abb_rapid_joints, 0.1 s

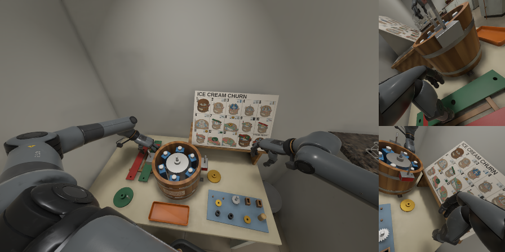R joints 51 73 -61 123 71 -46 12, 540 -130 264, 1 0 -100, 63 78 0, 41, tips 17 18 124, 26 75 125, 6 75 125, -13 40 67. L joints 21 78 -45 78 128 -57 -89, 466 453 84, -1 -3 -100, -36 93 -2, 65, tips 17 -6 124, 27 -87 125, 6 -87 125, -13 -40 67. Torso joints 724. Base. Camera 127 33 745, 68 29 -67, 39 -92 0
T_ROB_R: MoveAbsJ [50.7,73.4,-60.7,122.6,70.7,-45.5,12.1], vmax, fine, tool0;
T_ROB_R: g_MoveTo 40.6;
T_ROB_R: Set_thumb [17.0,18.0,123.7];
T_ROB_R: Set_index [26.1,75.2,124.6];
T_ROB_R: Set_middle [5.6,75.1,124.5];
T_ROB_R: Set_ring [-13.1,40.4,66.5];
T_ROB_L: MoveAbsJ [21.4,77.8,-45.1,77.7,127.8,-56.7,-89.0], vmax, fine, tool0;
T_ROB_L: g_MoveTo 64.7;
T_ROB_L: Set_thumb [16.8,-6.0,123.9];
T_ROB_L: Set_index [27.2,-87.1,124.7];
T_ROB_L: Set_middle [5.6,-87.4,124.6];
T_ROB_L: Set_ring [-13.1,-40.1,67.0];
Set_torso [724.2];
Set_base [0.0,0.0,0.0];

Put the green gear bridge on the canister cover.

T_ROB_R: MoveAbsJ [50.7,73.6,-60.7,122.8,70.7,-45.5,12.2], vmax, fine, tool0;
T_ROB_R: Set_thumb [17.1,18.1,123.7];
T_ROB_R: Set_index [26.5,75.2,124.6];
T_ROB_R: Set_middle [5.6,75.0,124.5];
T_ROB_R: Set_ring [-13.1,40.4,66.6];
T_ROB_L: MoveAbsJ [22.3,73.1,-45.8,72.6,125.3,-58.9,-92.8], vmax, fine, tool0;
T_ROB_L: g_MoveTo 65.3;
T_ROB_L: Set_thumb [16.9,-5.5,123.9];
T_ROB_L: Set_index [27.2,-87.5,124.7];
T_ROB_L: Set_ring [-13.1,-39.7,67.2];
